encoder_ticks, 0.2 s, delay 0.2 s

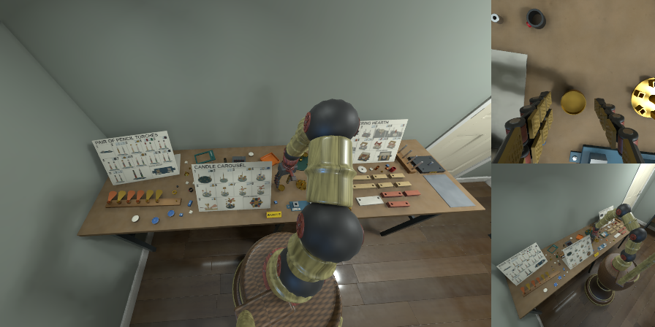R joints 30 12 43 98 0 27 -22, 452 -240 71, 0 0 -100, -13 -99 0, 59. Torso joints 273. Base. Camera 46 161 938, 57 -22 -79, -36 -93 0
2387,2186,2533,3159,2048,2359,1793,59,273,0,0,2048

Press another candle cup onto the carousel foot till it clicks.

2392,2200,2549,3160,2046,2329,1790,59,273,0,0,2048
